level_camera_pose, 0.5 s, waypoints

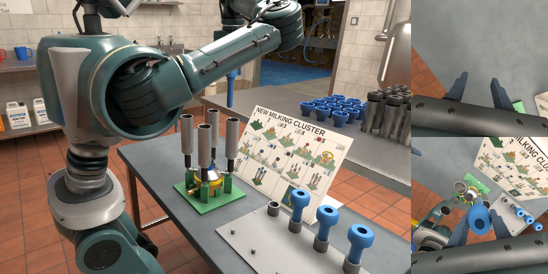R 82 162 893, 0 100 0, 99 0 -11, 42. L -157 467 1154, 0 100 0, 100 0 -9, 46. Base. Camera 601, 0 40 92, 100 -1 0
R521540473500600500599500489042 L461617539500600500600500491046 B500500500

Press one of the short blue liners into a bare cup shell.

R507544487500600500599500489040
